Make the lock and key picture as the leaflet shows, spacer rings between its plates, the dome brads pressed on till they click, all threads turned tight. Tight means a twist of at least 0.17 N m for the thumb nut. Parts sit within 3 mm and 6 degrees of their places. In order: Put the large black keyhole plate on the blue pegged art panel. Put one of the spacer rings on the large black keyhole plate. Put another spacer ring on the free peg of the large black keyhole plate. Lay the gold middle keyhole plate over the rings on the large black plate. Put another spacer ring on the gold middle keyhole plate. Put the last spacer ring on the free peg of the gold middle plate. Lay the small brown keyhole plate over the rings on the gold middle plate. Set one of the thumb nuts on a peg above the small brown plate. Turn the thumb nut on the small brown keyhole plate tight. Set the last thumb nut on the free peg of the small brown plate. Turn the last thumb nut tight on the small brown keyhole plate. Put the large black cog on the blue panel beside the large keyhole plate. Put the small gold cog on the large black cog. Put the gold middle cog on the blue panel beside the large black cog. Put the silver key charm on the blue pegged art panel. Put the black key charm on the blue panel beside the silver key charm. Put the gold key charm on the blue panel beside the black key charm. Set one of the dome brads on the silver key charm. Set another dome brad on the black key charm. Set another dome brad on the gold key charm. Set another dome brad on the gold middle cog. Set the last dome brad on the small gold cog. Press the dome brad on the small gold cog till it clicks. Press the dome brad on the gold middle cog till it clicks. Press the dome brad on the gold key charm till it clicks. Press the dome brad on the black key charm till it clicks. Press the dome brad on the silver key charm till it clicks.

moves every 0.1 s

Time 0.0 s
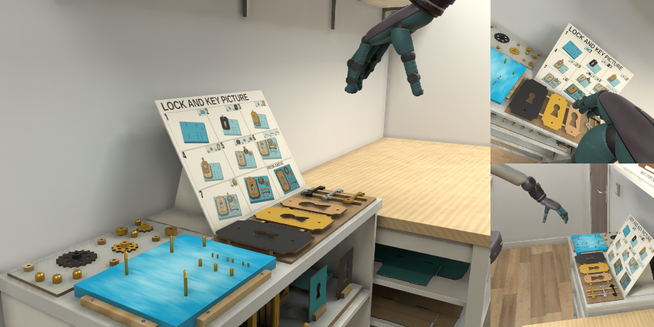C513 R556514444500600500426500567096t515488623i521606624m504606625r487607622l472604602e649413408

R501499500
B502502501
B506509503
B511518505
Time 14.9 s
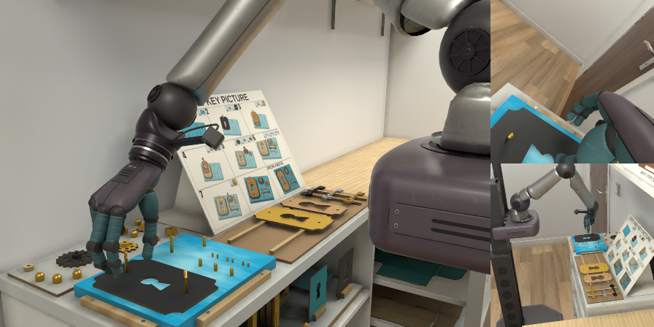C513 R458572402500600498445498417049t515514625i524579626m506579626r490540565l479539560e525453436

Rt500489501i497513501m499479487
Rt500481500i495521500m499467468
Rt500478498i494521498m500473459
Rt500484497i494513497m501487468
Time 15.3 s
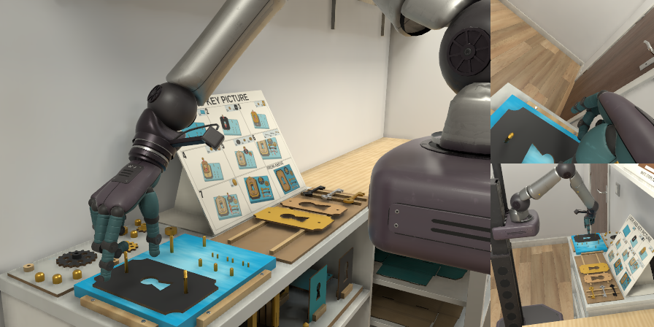C513 R458572402500600498445498417059t515500625i520597627m505550602r490540566l479539560e525453437

Rm501499483
Rm500499492
hold
hold
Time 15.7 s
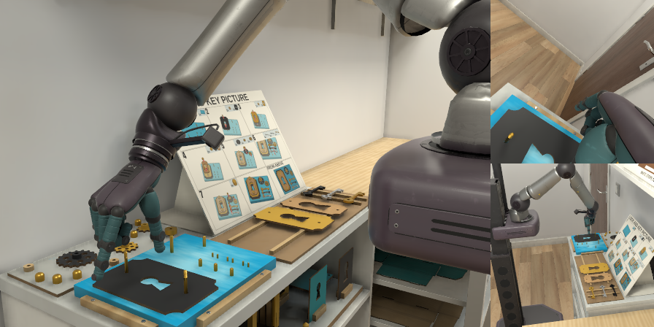C513 R458572402500600498445498417071t515488623i515605624m506544576r490540566l479539560e525453437

Rm500500499
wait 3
R500499502t500515502i500492502
R499499504t500517500i500489502
R497499508500500499500t500515496i500486500
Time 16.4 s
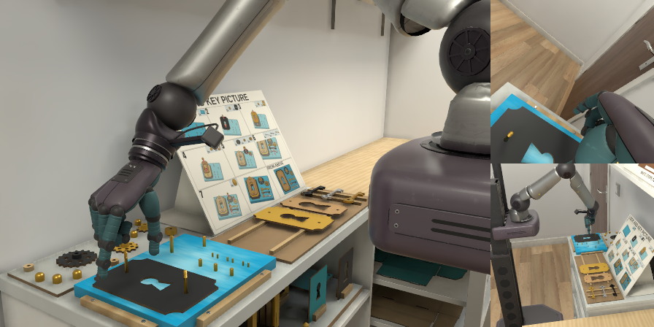C513 R457572403500600498445498417056t515500624i515598626m506543575r490540566l479539560e525453437

R495499511t500511490i500489495
R493499515499500498500t501511484i500489488
R492500518t501511487i501489483
R490500522499500498500t501513492i501490488e491506499
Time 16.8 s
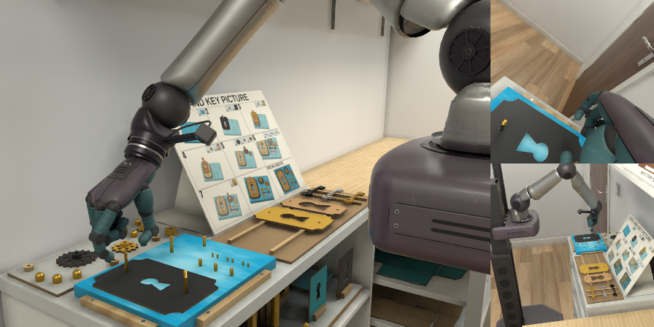C513 R455572408502600497445498417029t516517608i516579611m506543575r490540566l479539560e524454437

R489500524499500498500t501510497i501490494
R488499526499500497500t501505499i501490499
R487499527499500497500t501500500i501495500
R487499528499500497500t501502500i501495500
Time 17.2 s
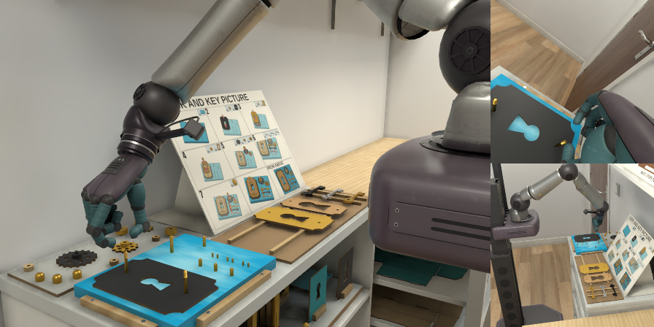C513 R451572416505600495445499417018t517523607i517569608m506543575r490540566l479539560e521456437

R487499527498500497500t499498500i500498499m500500499
R487500527498500497500t500502500i500497500m501500500
R487501526499500497500t500503500
R488503524499500497500
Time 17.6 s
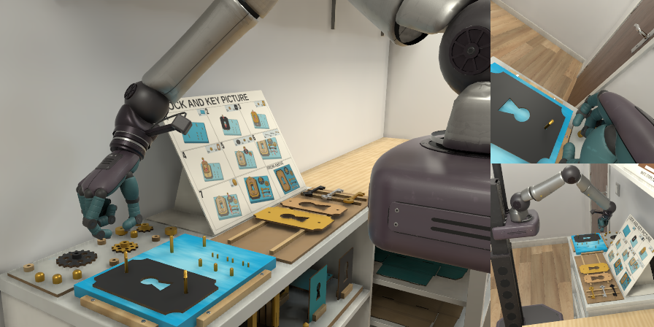C513 R447572423508599494445499417015t517525607i517566608m507543574r490540566l479539560e518461438

R490505522t500502499i500497499m499500499
R492508518499499498500t500501500i500500499m499500500
R493510516i500501500
R494513513
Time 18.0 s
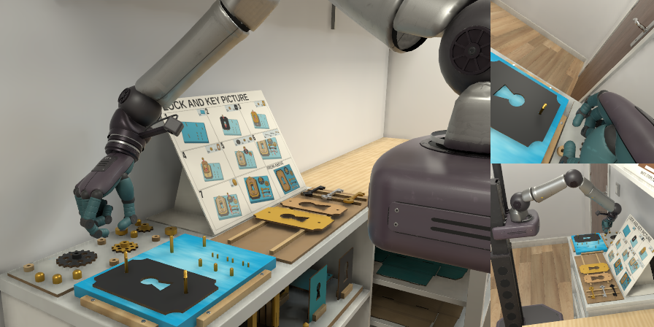C513 R444574430511599493445500416012t517528607i517566607m506543574r490540566l479539560e515467439

R496515510500500499500
R497517508
R498518505
R499517503
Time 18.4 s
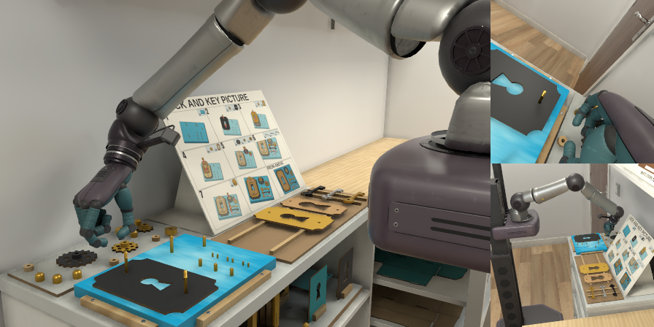C513 R443579432512599492445500416012t517528607i517566608m506543574r490540566l479539560e513472439

R500516501
R500512501500500500500
R501509500
R501505500
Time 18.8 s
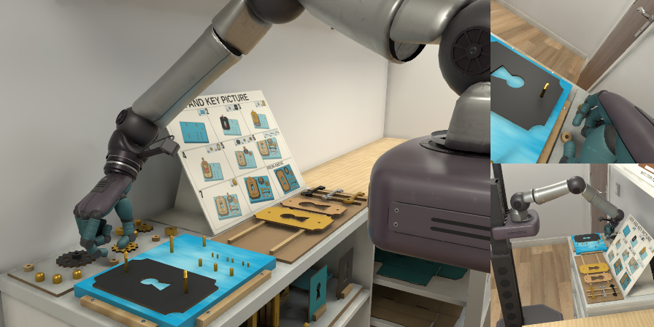C513 R442584433512599492445500416012t517528607i517566608m506543574r490540566l479539560e512476440

hold
hold
hold
R501505499
R501510499
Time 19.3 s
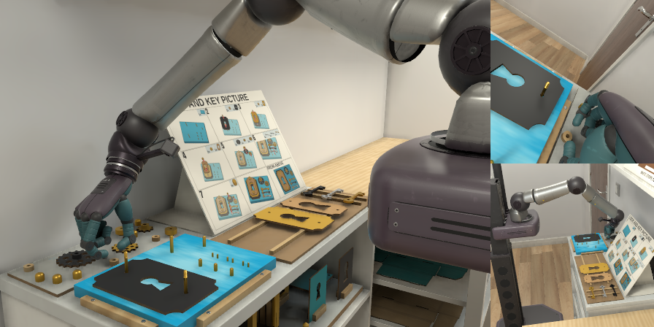C513 R442584433512599492445500416012t517528607i517566608m506543574r490540566l479539560e512477440

R501513499
R501513499t500505500i500495500
R501509499
R501506499i501495500
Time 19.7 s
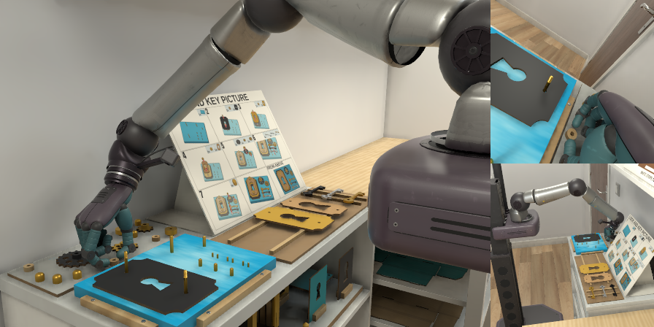C513 R442589433512599492445500416007t517531607i518563608m506543574r490540566l479539560e511480441

Ri501495500
Ri501495500
Rt501499500i500499500
R501501500t501500499i500499499m500500499r500500499l500500499
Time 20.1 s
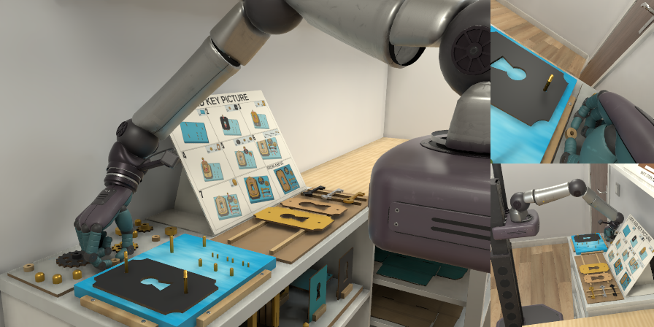C513 R442589432512599492445500416004t517532606i519559608m506543574r490540566l479539560e511480441

Rt500502498i500498498m500500497r500500497l501500497
hold
R501499500t500503499i500496499m500500497r500500497l501500497
R501495500m500500497r500500497l500500498
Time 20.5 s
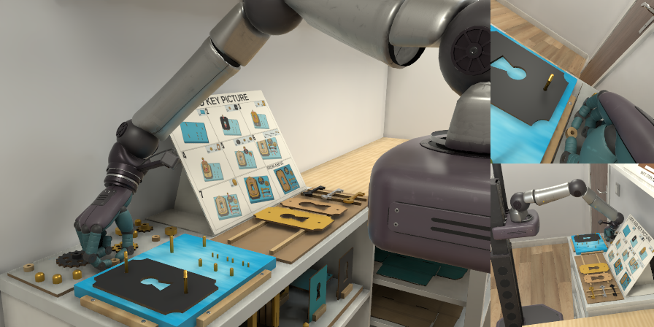C513 R442589432512599492445500416003t518533605i518559607m506543571r490540563l479539557e511480441

R501488500m500500497l500500498
R502477499t500501500i501498499m500500497r500501498l500501498
R505466496m500501498
R511461490i500498499
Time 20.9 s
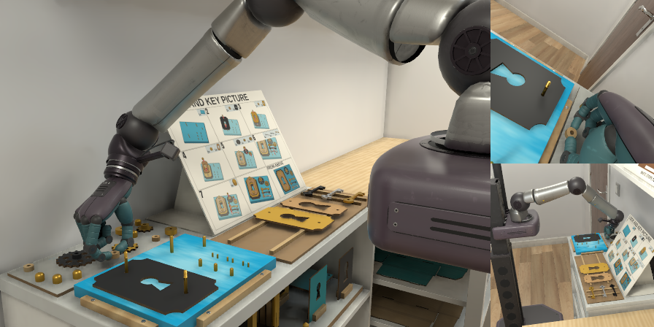C513 R442584432512599492445500416003t518533606i519559608m506544567r490541560l479540554e512476440

R520463482t500500499
R532472470
R543483461
R551491452e525462495
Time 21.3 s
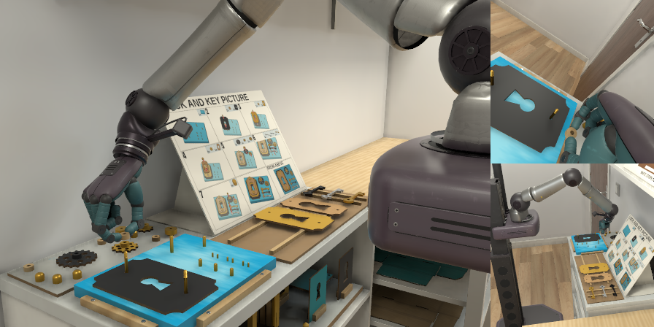C513 R450574425512599493445500416004t518533606i518559608m506544567r490541560l479540554e519463439

R555496449e525466495
R556498448m500500501r499500501l500500501e524470495
R554499450e523476497
R546499458t500502500i501496499e519482498
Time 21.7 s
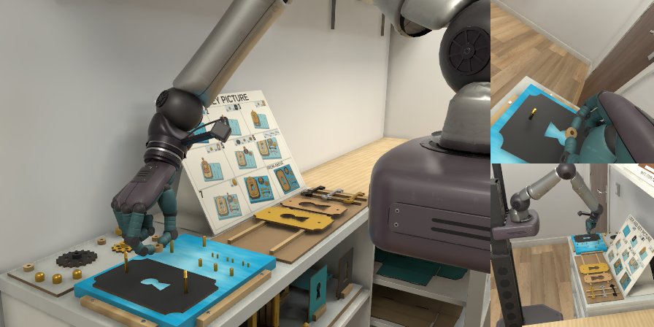C513 R467574409511599493445500416004t518533606i518559608m506544567r490541560l478540555e527453438

R535499468r500501499e514488499
R522499480i501496498m500500499l500500499e508493499
Rt499502499i500497499
hold
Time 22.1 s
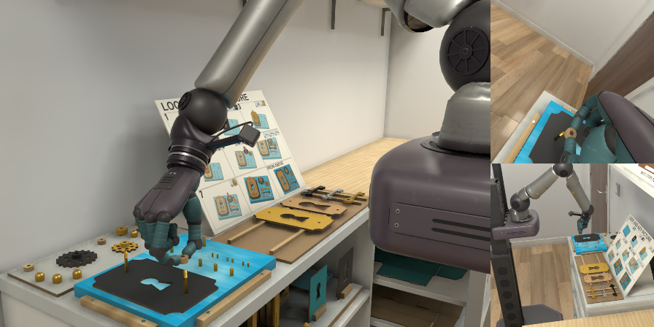C513 R475574401512599493445500416004t518533607i519559608m506544567r490541560l478540554e530450437

Rm500500501l501500500
Rr500500501
hold
hold
R502502499498500500500
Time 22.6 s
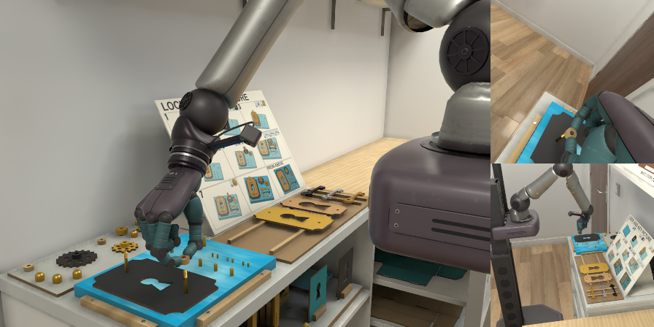C513 R476574401512599492445500416004t517533606i518559608m506544568r490541560l479540554e530450437

R502504498497500500500
R503506497
R502505497497500501500
R502505498
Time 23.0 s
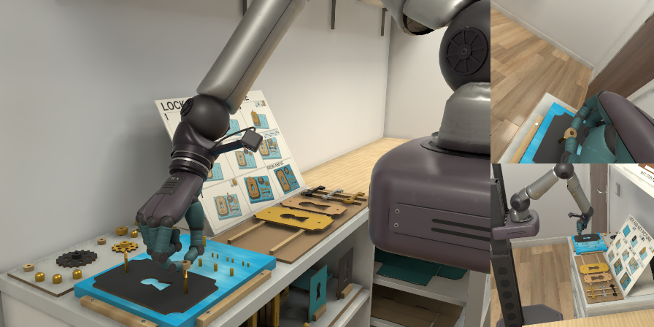C513 R476575400512599489445497416004t517533606i518559608m506544568r490541560l479540554e530452439

R502506499
R501512499
R501517500
R501521500
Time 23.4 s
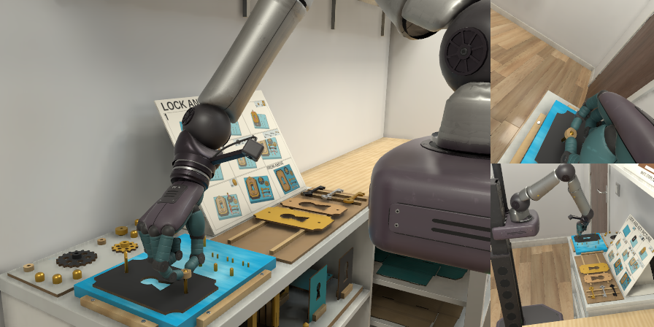C513 R476578399511599488445496416004t517533606i518559608m506544568r490541560l479540554e530455441

R501522500t500501499
R501517500t500501500i500499500
Rt500499500i500501500
R501505500t500496501i500503499
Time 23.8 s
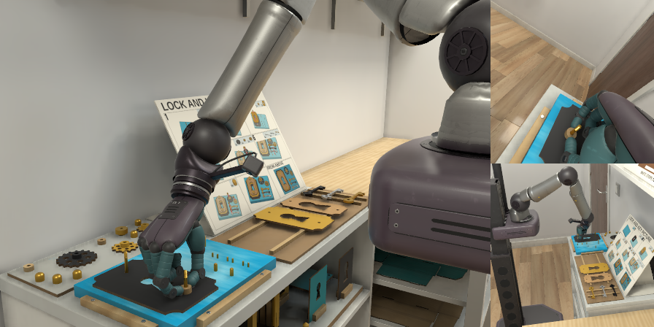C513 R476584400511599488445496416005t517532607i518560609m506544568r490541560l479540554e528460443

Rt500496500i500504499
hold
Ri499503500l500500501
Rt500499500
hold
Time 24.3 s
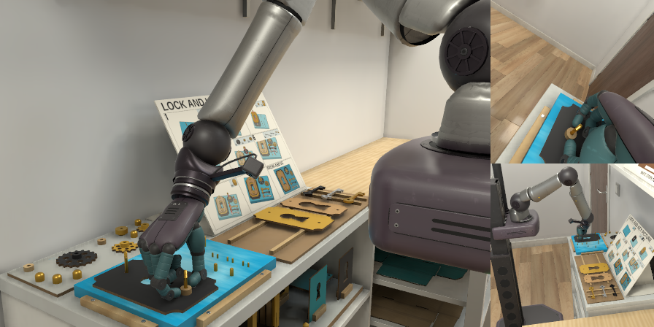C513 R476585400511599489445496416010t517529606i517565608m506544568r490542561l478540555e528461444

R501498499t500497500i500502500m500500502r500500502l500499501
R501489499t500496500m500499504l500500502
R501479500i500501500m500499505r500500502l500500502
R500473501500501500500t500501501r500500502
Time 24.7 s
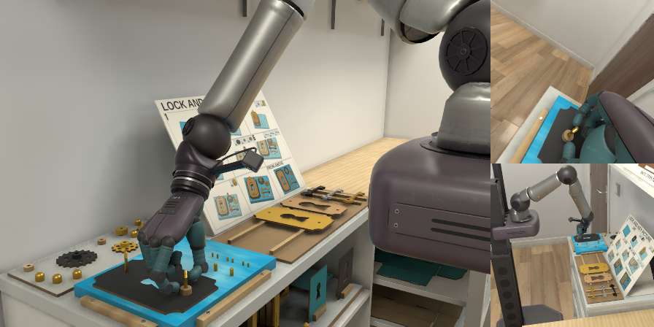C513 R476581400511599489445496416014t517526606i517566608m506543572r490541563l478540557e529459443

R499474505500503500500m500500502r500500502l500500502
R495481516501507500500t500502500r500500502
R491489530502512501500m500500501
R485495547503519502500r500499501l501499501
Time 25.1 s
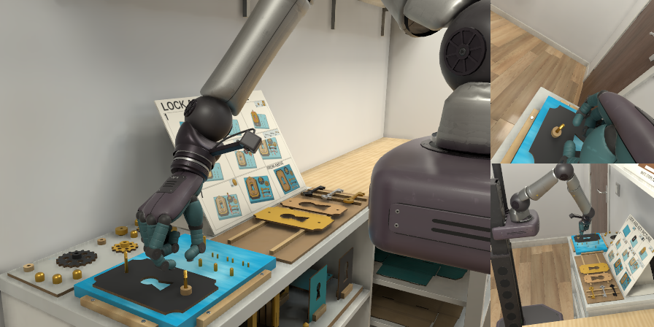C513 R474576405510599489439497421012t517528606i517566608m506543574r490541565l478540559e532453441

R481498559504525503500r500499501
R478499567504528503500e515502509
R477499571505530503500
R476499572505530503500
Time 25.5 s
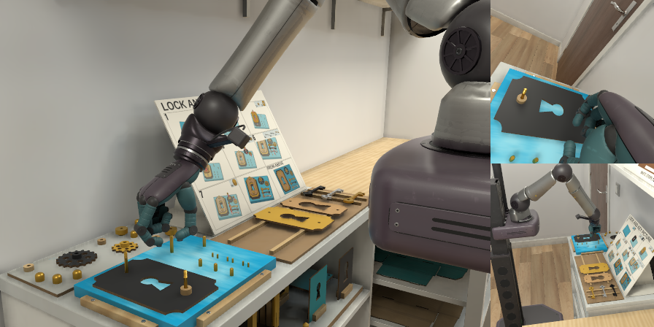C513 R468575423505599491421498439012t517528606i517566608m506543574r490540566l479539559e537454444

R476500573506530502500
R476500573506530502500
R477502570506530501500
R479508562505526501500
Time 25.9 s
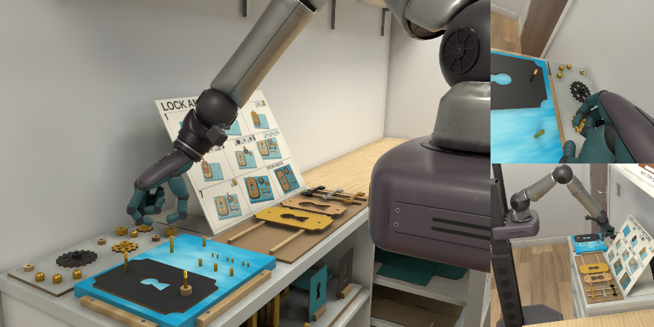C513 R460576446501600496405499468012t517528606i517566608m506543574r490540566l479539559e538456446

R483516550504521501500
R488523534503515500500
R494525520
R498519509502505500500
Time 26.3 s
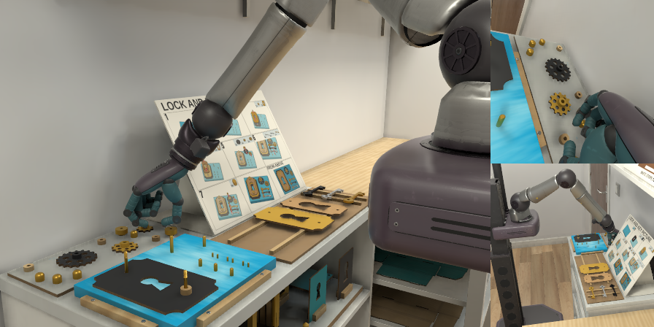C513 R455583460500600499401500487012t517528606i517566608m506543574r490540566l479539559e535462448

hold
R500504500
hold
hold
